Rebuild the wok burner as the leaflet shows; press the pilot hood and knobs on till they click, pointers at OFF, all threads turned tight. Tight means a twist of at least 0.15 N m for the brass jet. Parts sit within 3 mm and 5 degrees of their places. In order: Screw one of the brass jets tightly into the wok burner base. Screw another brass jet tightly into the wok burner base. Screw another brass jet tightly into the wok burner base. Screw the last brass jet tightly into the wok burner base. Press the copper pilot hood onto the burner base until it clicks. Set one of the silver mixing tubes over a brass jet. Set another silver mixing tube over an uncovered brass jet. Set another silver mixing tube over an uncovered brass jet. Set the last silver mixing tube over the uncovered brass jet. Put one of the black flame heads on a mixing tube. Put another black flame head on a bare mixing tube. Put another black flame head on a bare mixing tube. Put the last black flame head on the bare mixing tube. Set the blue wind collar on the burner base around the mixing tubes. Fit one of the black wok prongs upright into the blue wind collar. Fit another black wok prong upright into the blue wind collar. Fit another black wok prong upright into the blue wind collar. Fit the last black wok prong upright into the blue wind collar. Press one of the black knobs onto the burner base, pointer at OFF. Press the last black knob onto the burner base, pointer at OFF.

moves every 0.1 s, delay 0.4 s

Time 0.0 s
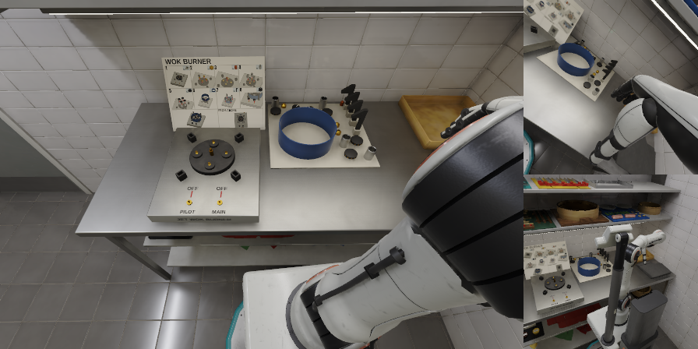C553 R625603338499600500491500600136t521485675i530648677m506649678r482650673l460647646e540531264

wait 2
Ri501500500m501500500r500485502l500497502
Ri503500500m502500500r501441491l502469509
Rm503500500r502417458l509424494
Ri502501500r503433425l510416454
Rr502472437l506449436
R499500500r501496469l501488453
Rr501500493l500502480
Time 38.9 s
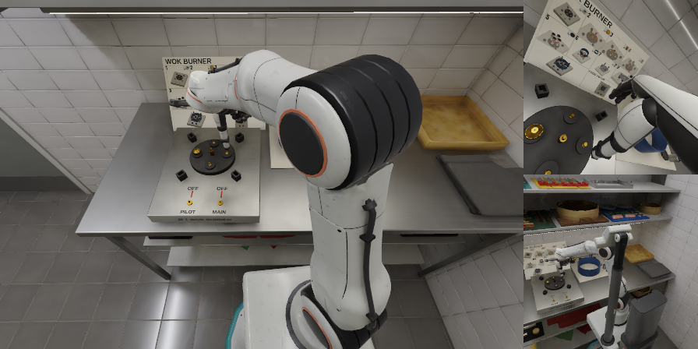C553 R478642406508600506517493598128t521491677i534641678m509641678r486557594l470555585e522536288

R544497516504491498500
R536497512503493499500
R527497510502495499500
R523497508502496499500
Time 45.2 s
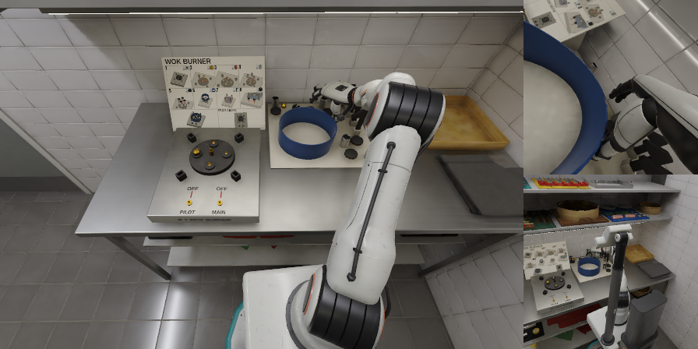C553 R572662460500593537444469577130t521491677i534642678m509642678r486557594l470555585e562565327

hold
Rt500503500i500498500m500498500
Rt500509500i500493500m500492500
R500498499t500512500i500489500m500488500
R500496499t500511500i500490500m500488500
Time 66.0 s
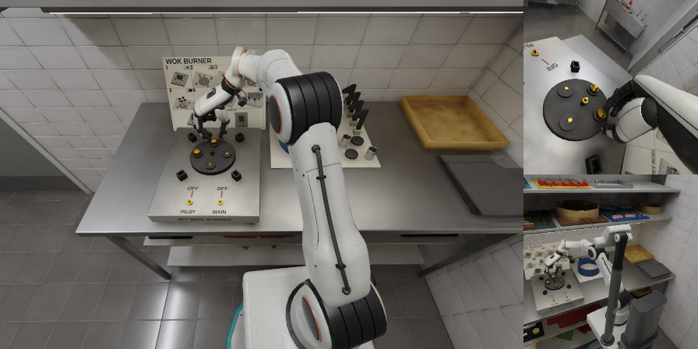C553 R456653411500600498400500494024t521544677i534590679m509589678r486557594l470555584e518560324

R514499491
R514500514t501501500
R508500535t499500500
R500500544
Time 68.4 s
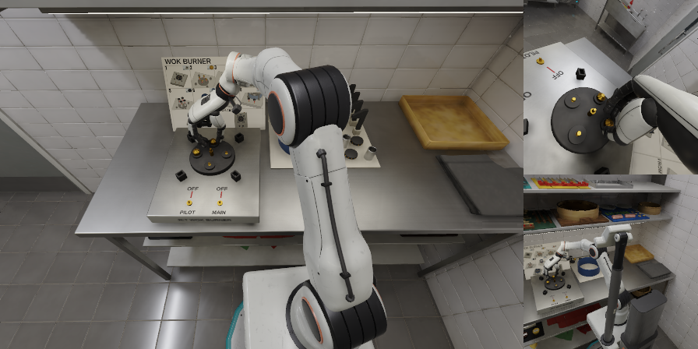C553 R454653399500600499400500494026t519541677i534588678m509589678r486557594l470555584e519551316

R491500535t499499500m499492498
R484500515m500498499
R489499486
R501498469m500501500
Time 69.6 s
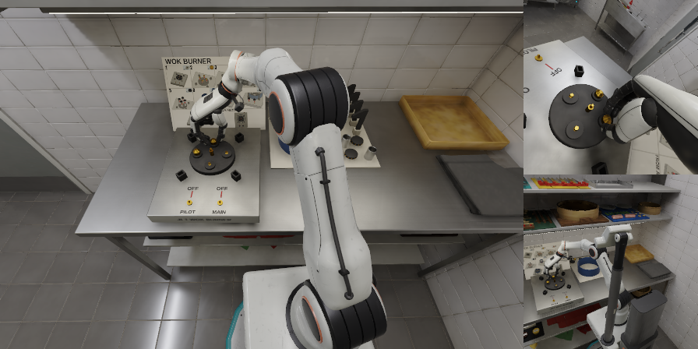C553 R455653404500600499400500494024t521543677i534588678m509589677r486557594l470555584e519555319

R497499482
R500498478
R506498481
R512499495500500501500t499499500
R513499512
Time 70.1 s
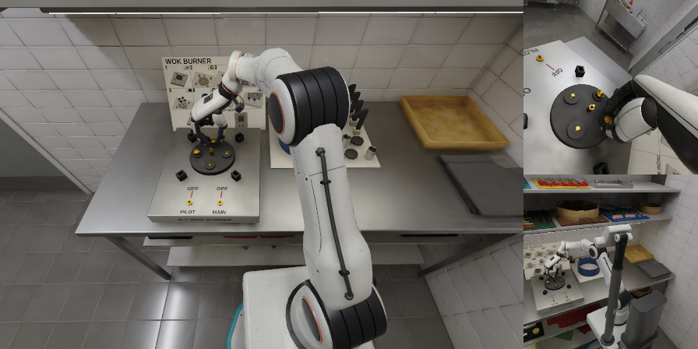C553 R455653403500600499400500494024t522544677i534588678m509589677r486557594l470555584e519554318

R508499532
R500499544t500499500m500498500
R491501536m500492498
R484501514
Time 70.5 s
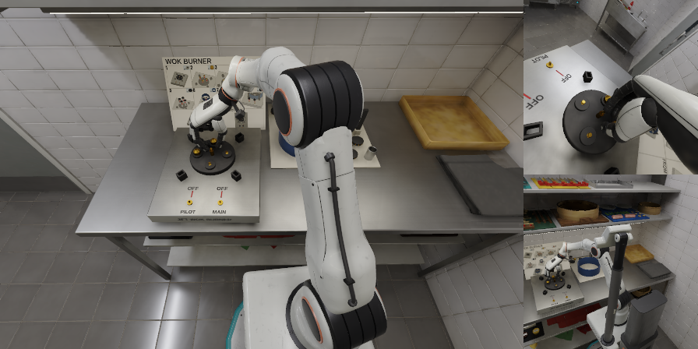C553 R457653397500600500400500494021t522546677i534588678m509589677r486557594l470555584e521549314

R487499482m500499500
R496497459m500501500
R507497456
R512499464t509507499
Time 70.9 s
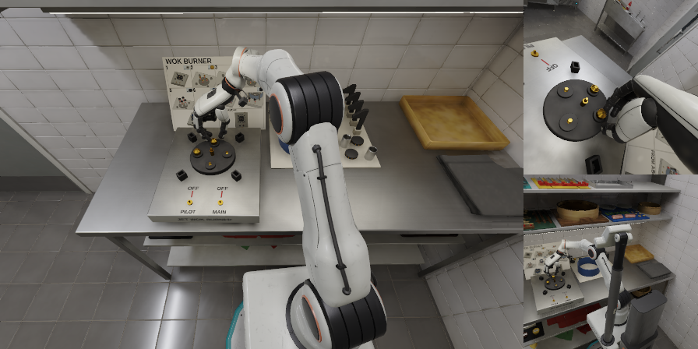C553 R456653411499600498400499494024t521544677i534590678m509589678r486557594l470555584e519560324

R515499491
R514500514t500501500
R508500535
R500500544
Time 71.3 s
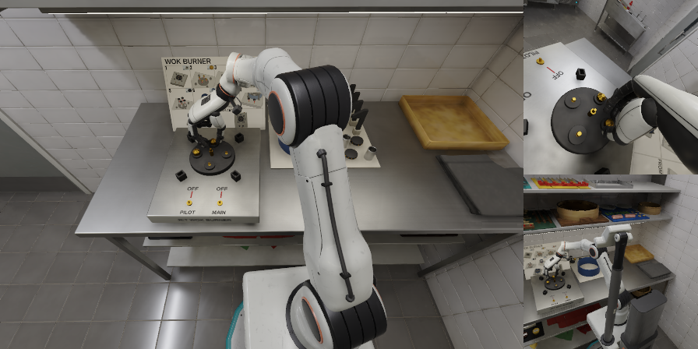C553 R454653399499600499400499494026t519541677i534588678m509589678r486557594l470555584e519551316

R490500535m498492498
R484500515
R490499487m500499500
R501498470m501501500
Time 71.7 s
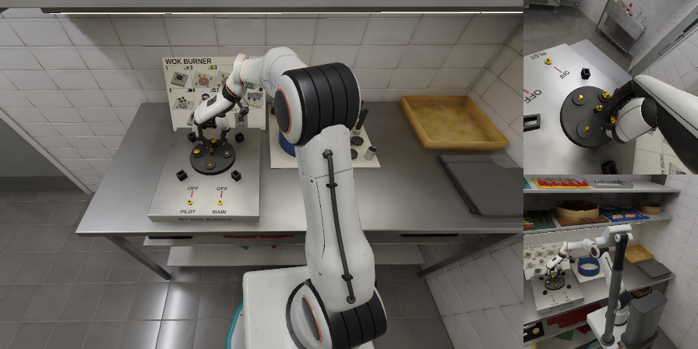C553 R458652403499600499400499494026t522545677i534588678m510596680r486557594l470555584e520553318

R507498478
R506498493
Rt503504499
Rt502503499
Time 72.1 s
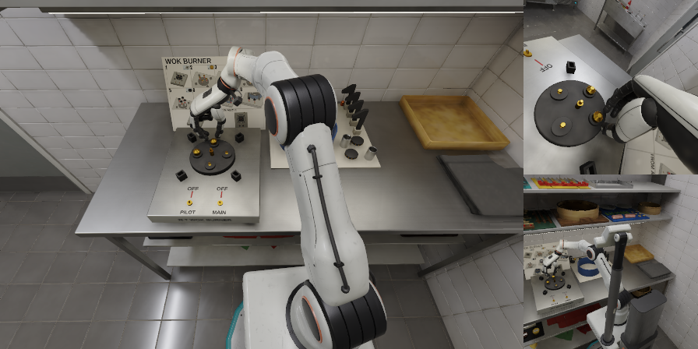C553 R453653409500600498400500494022t521544677i534588678m508588678r486557594l470555584e518559323

R501499499
hold
R501499497t500503500
R499499490
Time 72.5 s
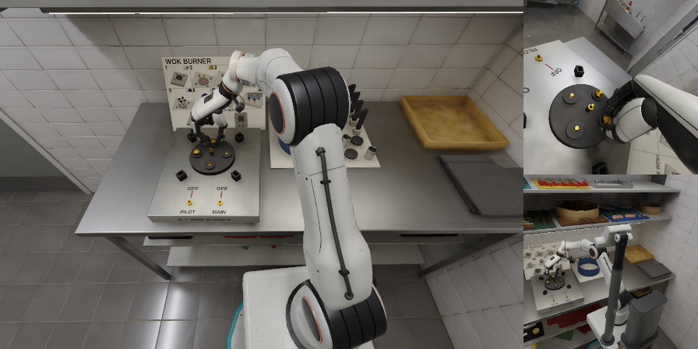C553 R455653404499600499400499494024t521543677i534588678m509589678r486557594l470555584e519555319

R497499482
R500499478
R507499481500500499500
R512499496t499499500
R513499513
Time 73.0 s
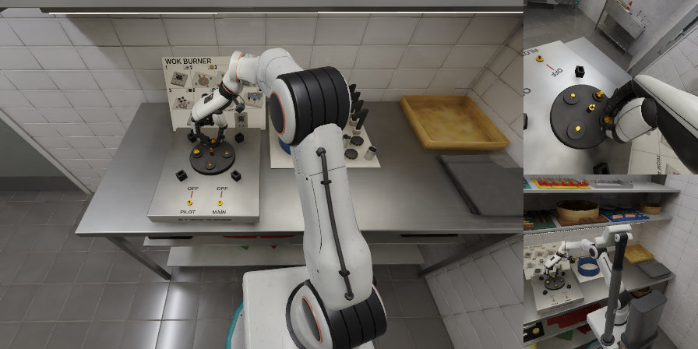C553 R455653403500600499400500494024t522544677i534588678m509589678r486557594l470555584e519554318

R508500532
R500499544
R491501536m498492498
R484501514
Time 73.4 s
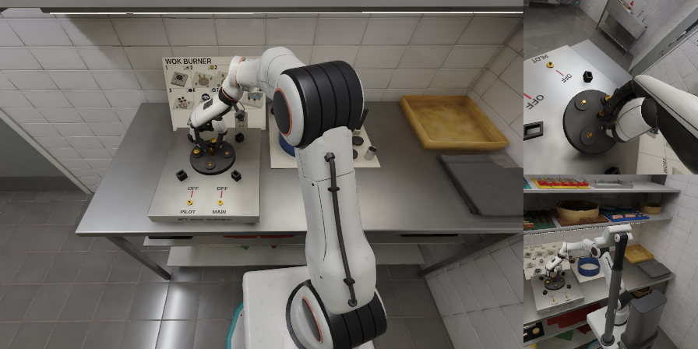C553 R457653397500600500400500494022t522546677i534588678m509589678r486557594l470555584e520550314

R487498481
R496497458
R508497456m500501500
R512499465t509506499
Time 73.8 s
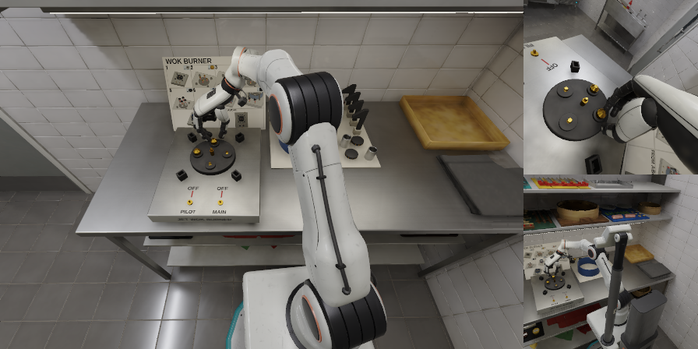C553 R456653411500600498400500494024t521545677i534590678m509589678r486557594l470555584e518560324

R514499491t504504499
R514500514t501501500
R507500535
R500500545
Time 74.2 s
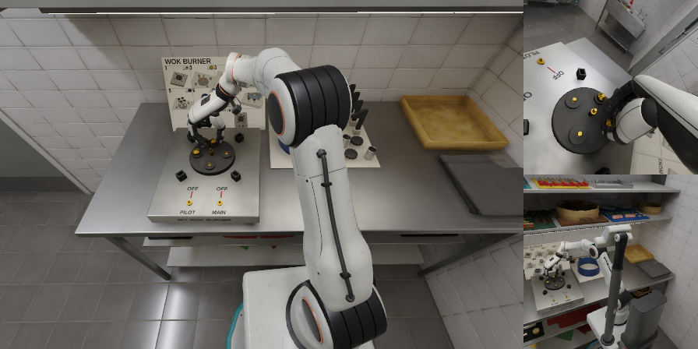C553 R454653399500600499400500494026t519541677i534588678m509588678r486557594l470555584e519551316

R491500535m500492498
R484500515
R489499487m500499500
R501498470
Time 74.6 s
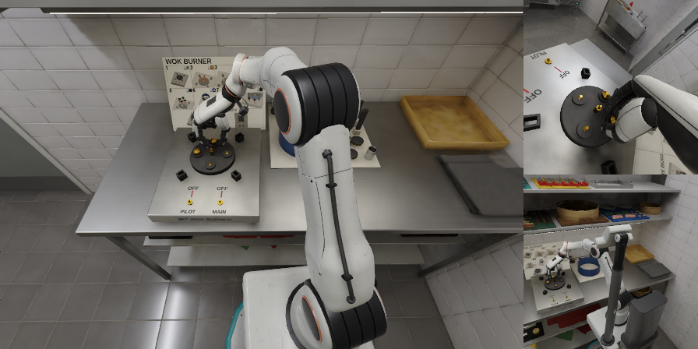C553 R458652403500600499400500494026t522545677i534588678m509596680r486557594l470555584e520553318

R508497478m500501500
R506498492
R503500501
hold
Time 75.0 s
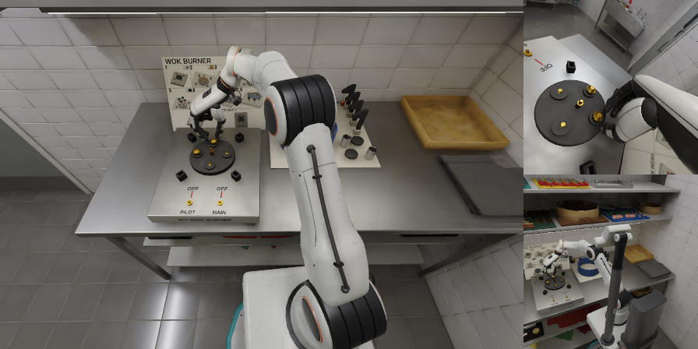C553 R453653409501600498400501494022t522545677i534588678m509588678r486557594l470555584e517559323

hold
Rt500502499
Ri500498500m500497500
R501501499500500501500i500496500m500495500
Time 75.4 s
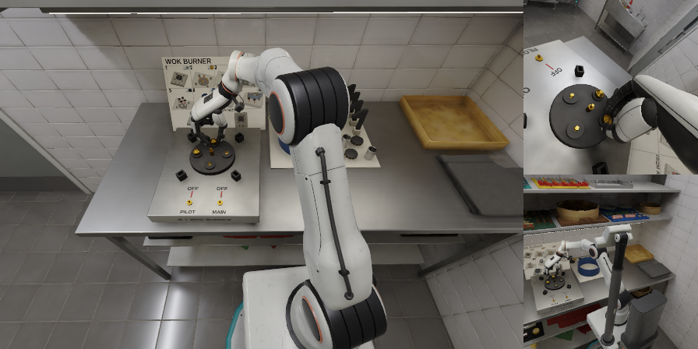C553 R455653404500600499400500494024t522543677i534588678m509589678r486557594l470555584e519555319

R501502499t499500500i500496500m500495500
Ri500496500m500495500
Ri500495500m499500500
R501501499i500498500m500501500
Rt501513497i499496498m500495498r500500498l501500499
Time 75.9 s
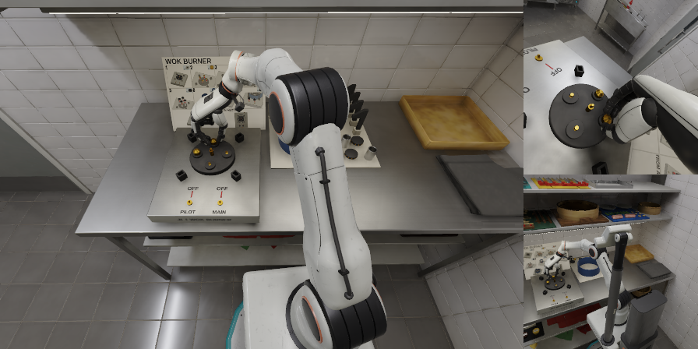C553 R455653404500600499400500494021t522544676i534586678m509586678r486557594l470555584e519555320

R501501499500502500500t502526492i498490496m500489496r500500496l501501496
R501500499500506500500t503535487i497485494m499484493r500500496
R501500499500510500500r500500496l501501496
R501500500500514500500t504534487i497485494r500500496l501501497
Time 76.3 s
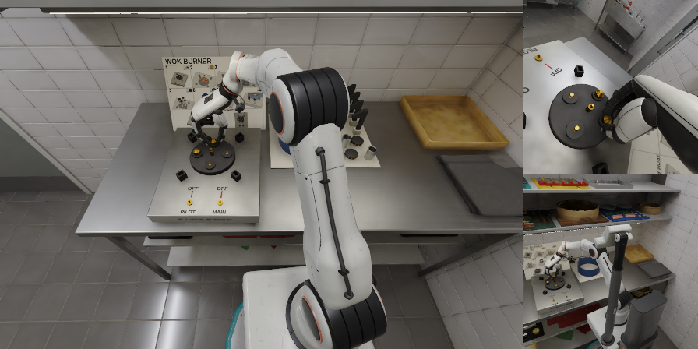C553 R455653404499600499400499494019t521543677i534583678m509584677r486557594l470555584e519555320

R501500500500516500500r500500496l501501497
R501500500501516500500r500501496l500501497
R501500500501516499500r500501496l500500497
R501500501501516499500t508534488m499484493r499501496l500501497
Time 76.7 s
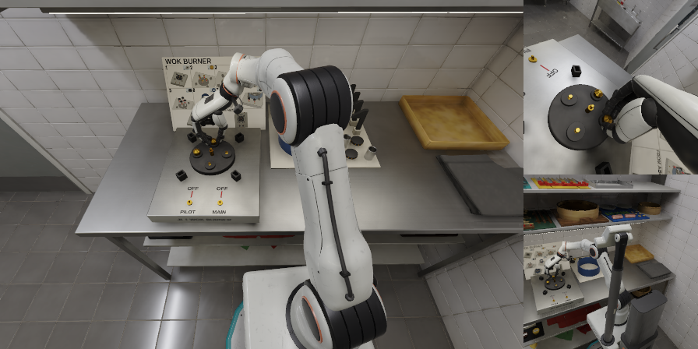C553 R455653404499600499400499503015t521546676i534581677m509582677r486557589l470556580e519553318

R501500501501512500500
R501500501500508500500i496487495r499501497l500501498
hold
Rt510534487r500502498l500501498
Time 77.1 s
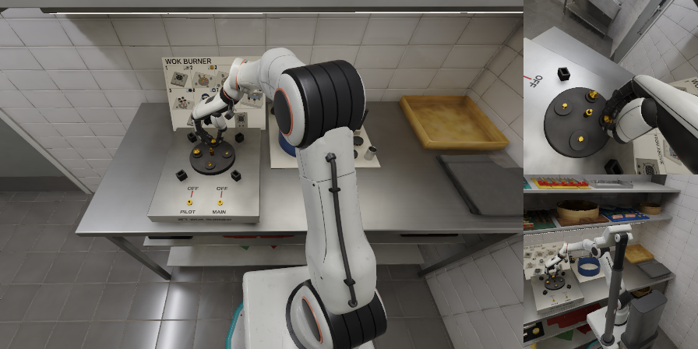C553 R455653404499600499403500526014t518546676i535580677m509583677r486558584l470558576e520548312

hold
hold
R502500500501504500500t511534487r500502499
R502500500501508500500
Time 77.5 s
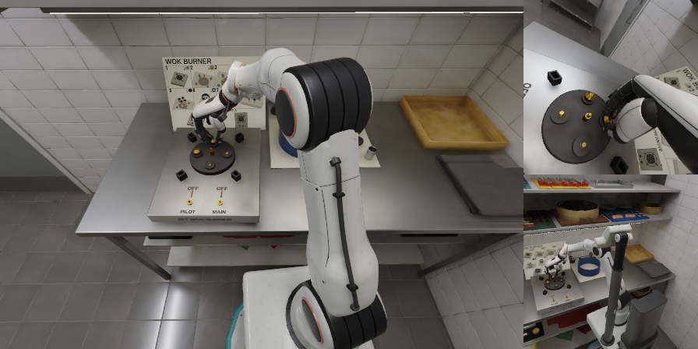C553 R455653405499600499407500538015t518546676i534580677m509583677r486558581l469559573e521547310

R501500501500513499500
R501500501500516499500
R502500500500518500500
R502500499500518499500t512534487i497485494
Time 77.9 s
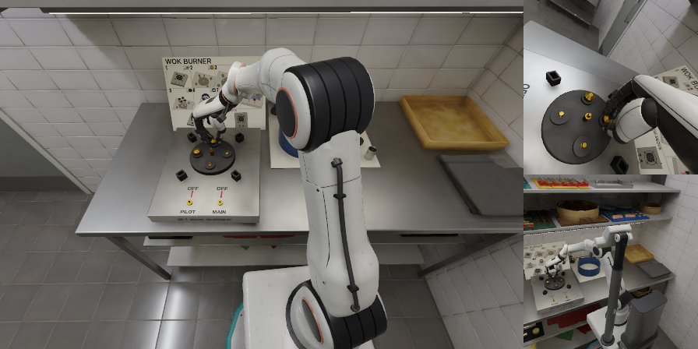C553 R455653404499600499409499541015t518546676i534581677m509583677r486561579l469560572e521546309

R501501500501514499500
R501501500501510499500
R501500499
R501500499500502499500t514534487i495485494
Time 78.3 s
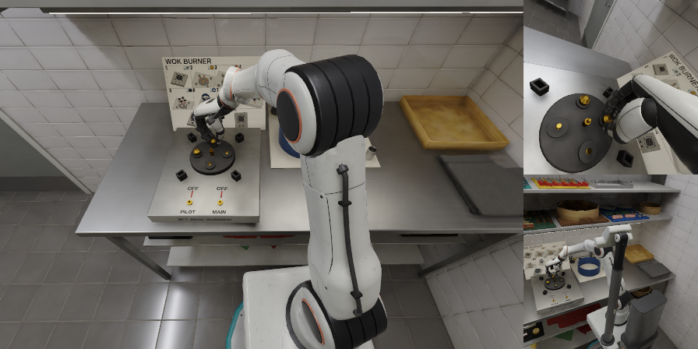C553 R455653405499600499421500561014t517546676i534581677m509582677r486561579l469560572e521544305

hold
hold
Rt511526491i497488495m499489495
Rt504509498i499496499m500496499
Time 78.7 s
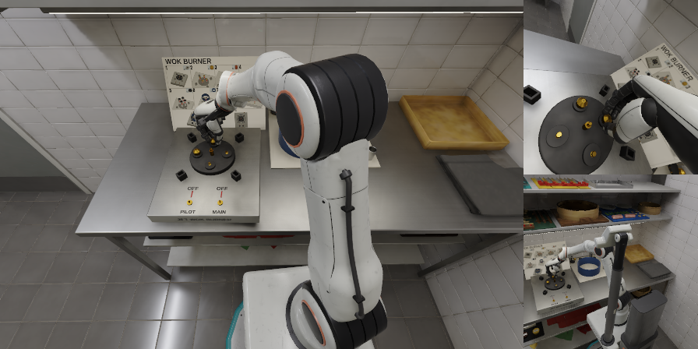C553 R455654405499600499428500569014t517546676i535581677m509581677r486561579l469560572e520542302

Rt500499500i501500500m500501500
Rt500499500i500501500
Rt501499500i500502500m500502500
Rt501498500i499502500m500503500
Rt502495500i500507500m500508501r500499502l500499502
Rt503493500i500511500m500513501
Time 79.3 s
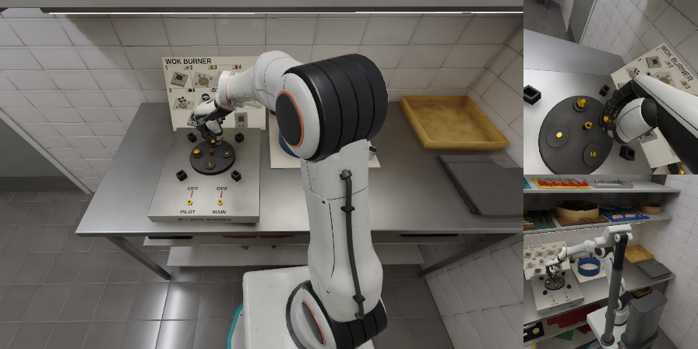C553 R455654405500600500428500570016t517545676i535582678m509582677r486561579l469560572e520542302

Rt503496500i500509500m501514502r500497508l501497507
Rt502500500i499503500m501508501r500498505l501498504
Rm500500501r500496506l501498507
R501497499m500497500r500497505l501499506
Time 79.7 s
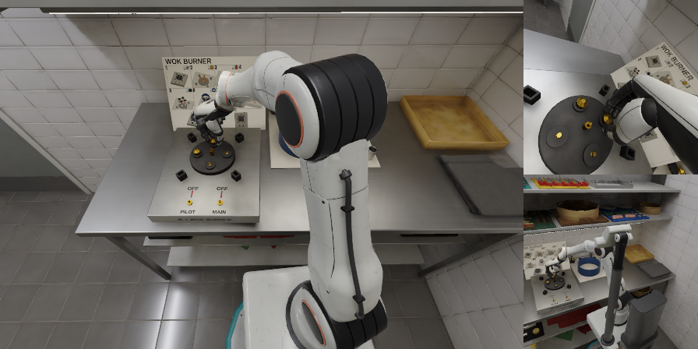C553 R455654405500600499429501570023t518542676i534586678m508584676r486561580l469559572e520542302

R501496499l501499506
Rr500500503
Rr500501502
hold
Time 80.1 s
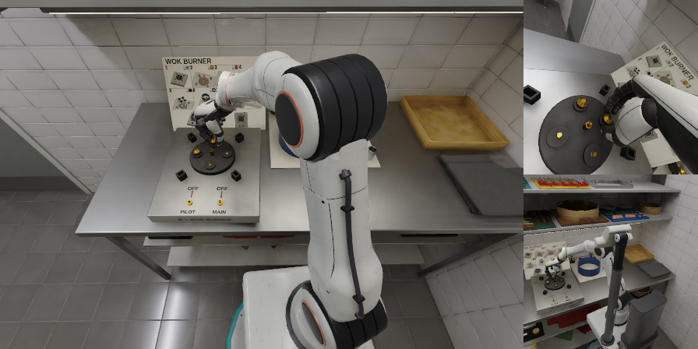C553 R455654405500600499429501570036t520539676i534594678m509597678r486557587l469556579e520542302

Rr500501502
R501497499t501496500i500504500m500504500
R502491499t501490500i500510500m500509500
R503483500500501500500t501488500i500512500m500512500
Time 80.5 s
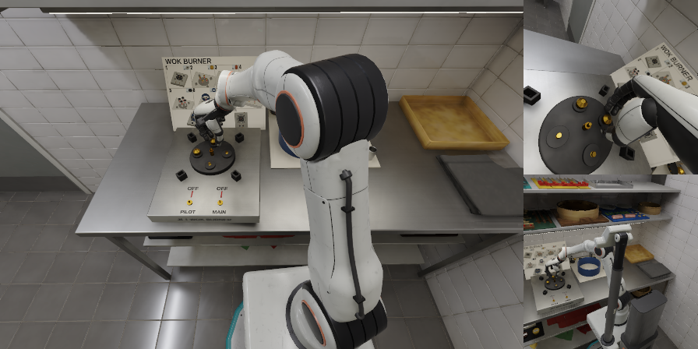C553 R455653405500600499429501570034t521539676i534594678m509595678r486556592l470555585e520542302

R507472503500503500500
R515466508500506500500
R530469518500513500500
R544479527500519500500
R553490533500523500500
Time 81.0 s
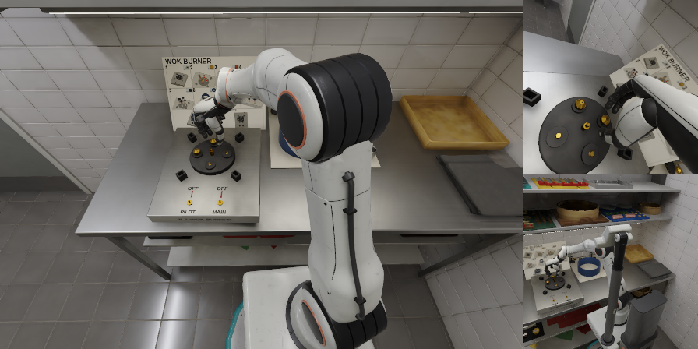C553 R456650405500600499429501570052t521530676i534603678m509603678r486557594l470555585e521541300

R556497535500525500500
R556501535500525499500
R557501535501525498500
R558501535501525498500
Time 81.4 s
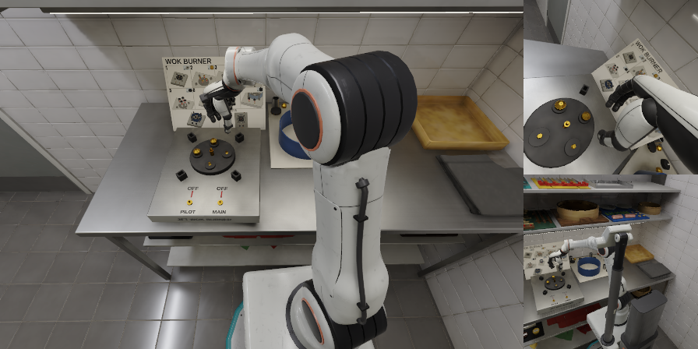C553 R467638412500600499443500582060t522526676i534607678m509607678r486557594l470555585e525539297

R558501535501526498500
R558501536501526498500
R557501536501525498500
R557501535501525498500
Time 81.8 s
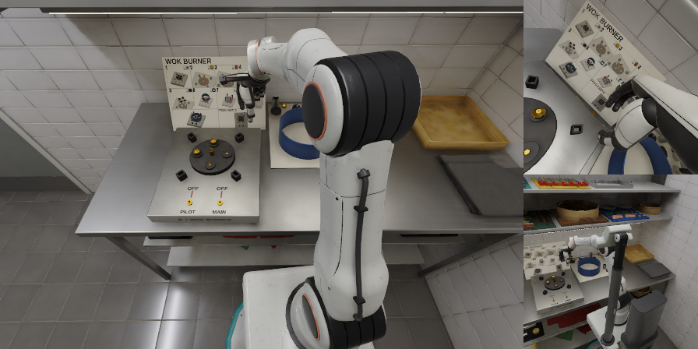C553 R491638428499600498477501597060t522526676i534607678m509607678r486557594l470555585e528541302

R557501535501525498500
R556501535501525498500
R553502533501523498500
R548502529501521498500
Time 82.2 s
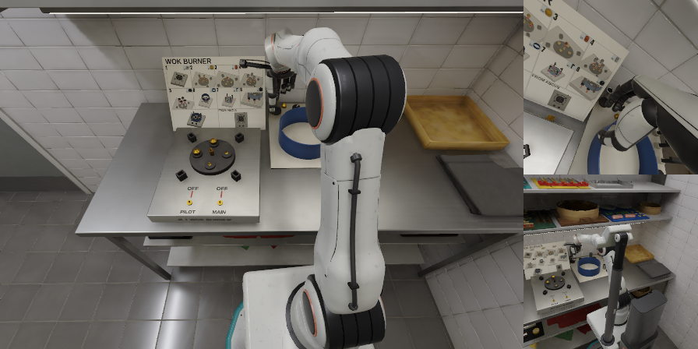C553 R516638443498600498516502599060t522526676i534607678m509607678r486557594l470555585e531547312

R541504525501519498500
R533511520501515498500
R525519515501511498500
R514521509501506499500
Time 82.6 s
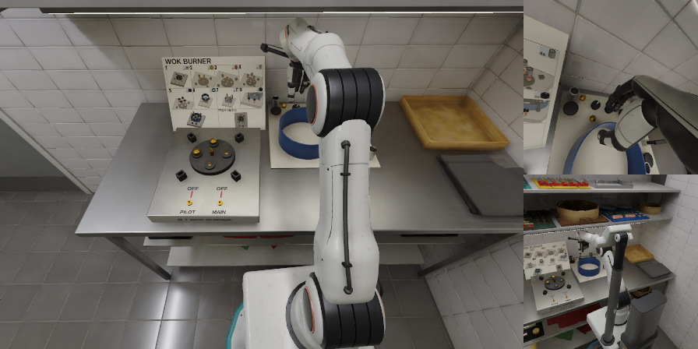C553 R540639458498600498550502586060t522526676i534607678m509607678r486557594l470555585e534558326

R505517503500502499500
R500509500
R499503499
hold
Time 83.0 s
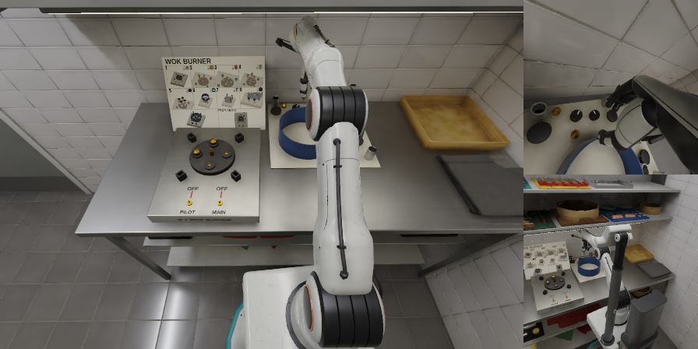C553 R554643468499600499569502572060t522526676i534607678m509607678r486557594l470555585e537573337

hold
R501499494501497500500
R502500489501493500500
R503499483500490500500
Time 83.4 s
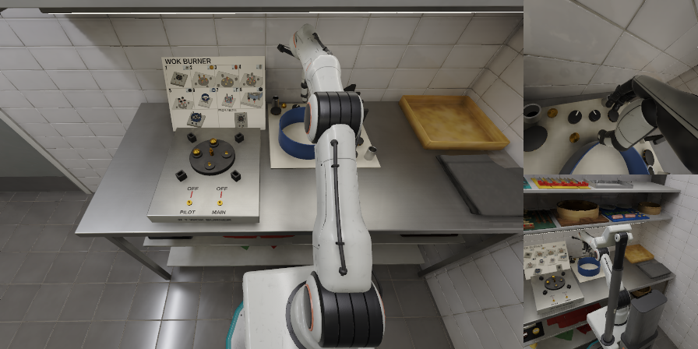C553 R556648469500600499570501571060t522526676i534607678m509607678r486557594l470555585e537576339

R502499479500488500500
R503499474501485501500
R504500471500483501500
R504504475500485501500
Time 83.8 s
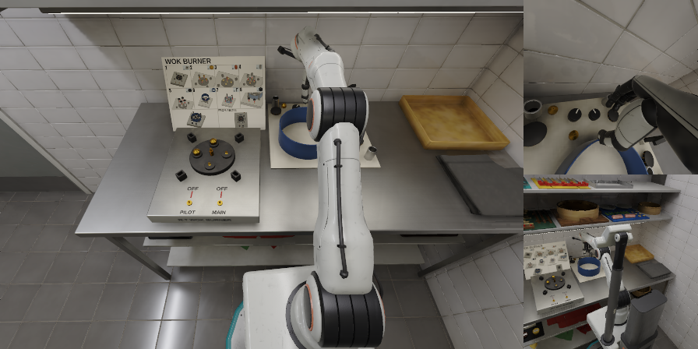C553 R556648467500600499567500575060t522526676i534607678m509607678r486557594l470555585e538571336

R503510481500489500500
R501516489500494501500
R500519495
R501518499
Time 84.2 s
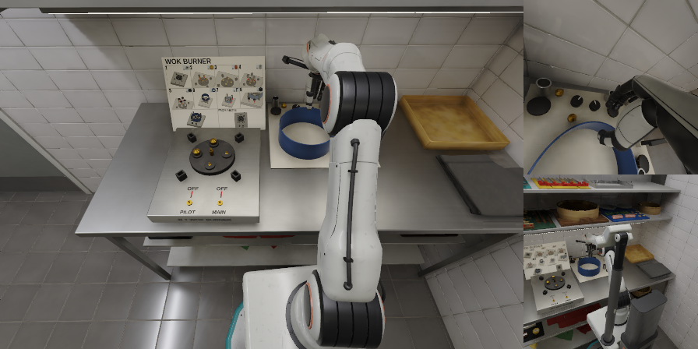C553 R557649456500600500549500587060t522526676i534607678m509607678r486557594l470555585e541558325

R500514499500500500500
R500508498
hold
hold
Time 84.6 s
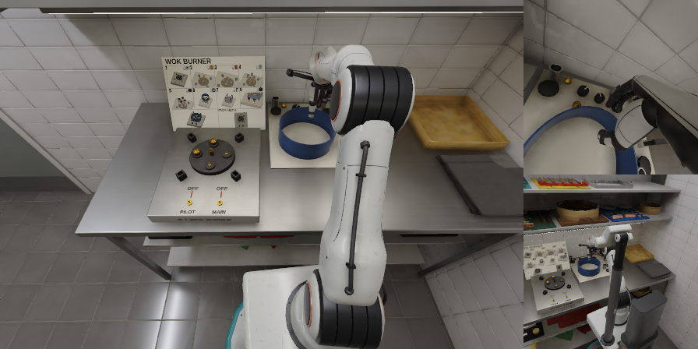C553 R558655451500600500539500592060t522526676i534607678m509607678r486557594l470555585e542555322

hold
hold
R498499495
R496499490
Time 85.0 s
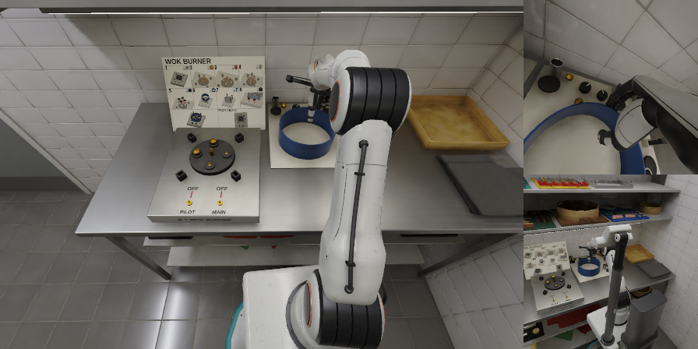C553 R558659451500600500538500592060t522526676i534607678m509607678r486557594l470555585e543556323

R495498486
R494499485
R494499485
R494499485499500500500
R495498488m499498500
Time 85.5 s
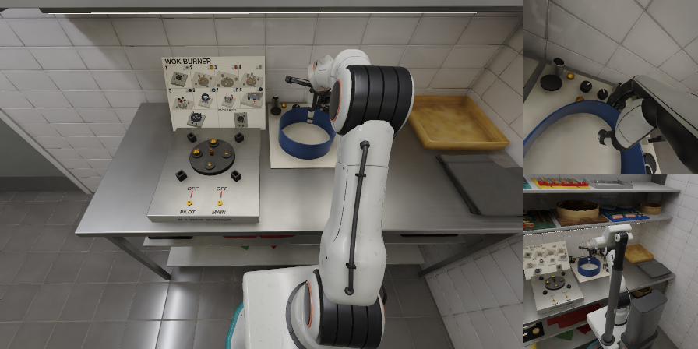C553 R557659449500600500539500592060t522526676i534607678m509608678r486557594l470555585e542554322

R497494493
R499485498m500498500
R501477501i500498500
R501476501m500498499
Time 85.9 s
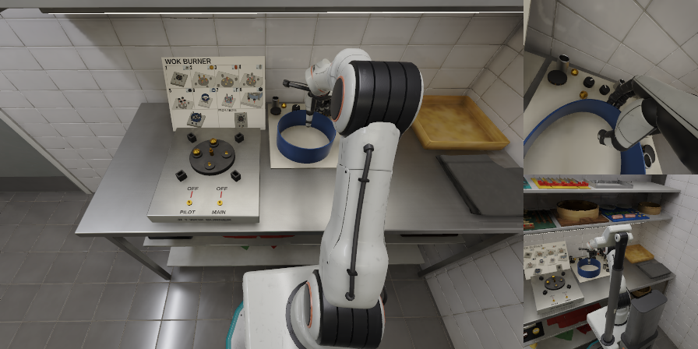C553 R554659443500600500539500592061t522526676i534608678m509608678r486557594l470555585e541551317

R501481500i500500501
R500490500i500501500m500501500
hold
R500499499
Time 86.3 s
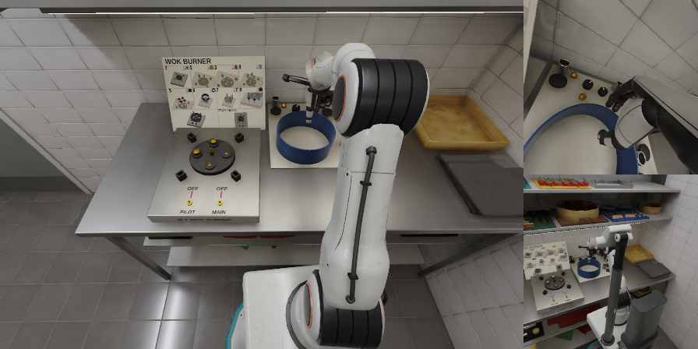C553 R554652442500600500539500592059t522526676i534606678m509607678r486557594l470555585e541549315

hold
R501498499t500502500i500498500m500497500
R500494499t500508500i500492500m500492500
R499488500500498500500t500511500i500489500m500489500
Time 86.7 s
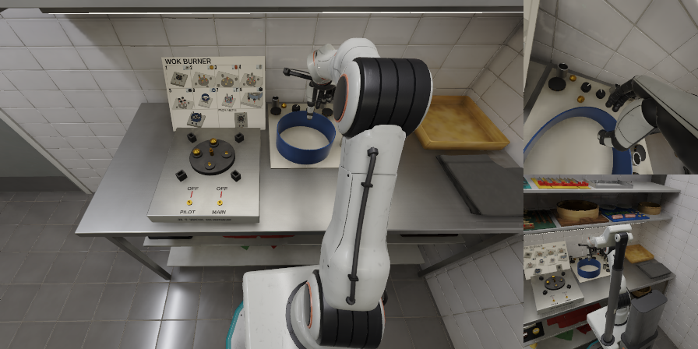C553 R554649443500600500539501592060t522526676i534607678m509607678r486557594l470555585e541548314

R497486504500493500500t500502500i500499500m500499500
R496489508500487500500t500512498i499495499m500494498r499501497l500501497
R494494511500484500500t499501500i500497500m500497500r499501500l500501500
R493497512500482501500t500501501l500500501
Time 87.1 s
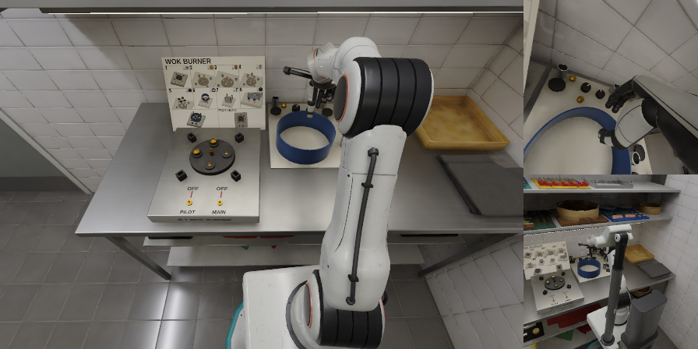C553 R554647443500600500538501592049t522531676i534602678m509601678r486557594l470555585e541548313

R494499511500482501500t500501500m500499500r500500501l500499501
R494498512501482501500t501517496i499493498m500492497r500500497l501500497
R493498512501481501500t500502500i500499500m500499500r501500500l501500500
R492498513501480501500t501507499i500496499m500496499r500500498l501500498
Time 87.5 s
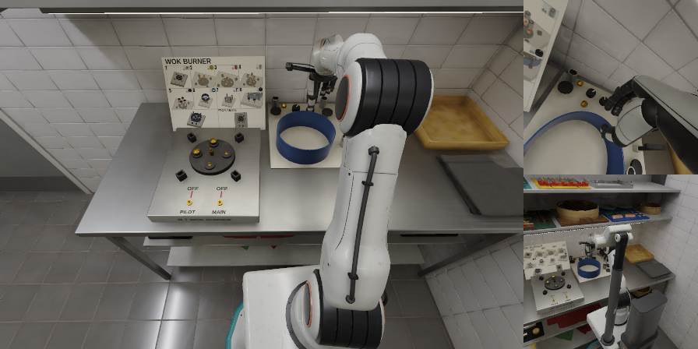C553 R551644447500600499519501598036t521538676i533596678m509595677r486557593l470556584e542548315

R492499514501479501500t499491502i501503501m500505502r500500502l500500502
R491499515501478502500
R491499515500477502500
R492501515500477501500t500497501
